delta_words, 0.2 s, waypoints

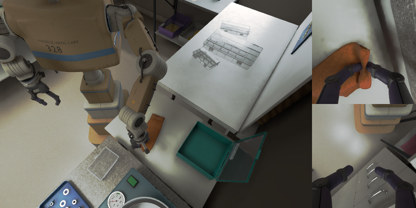R -525 664 405, 0 100 -9, 100 0 1, 42, tips 0 -30 146, 0 29 146. L -74 814 240, 0 100 0, -85 0 -52, 3, tips 0 10 146, 0 -10 145. Base. Camera 842, 0 86 52, 100 0 0

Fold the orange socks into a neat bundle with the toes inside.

R right 0 open 1t500500500i500501500 L right 1 up 12 away 2 tipright 1 open 67t500532500i500468502
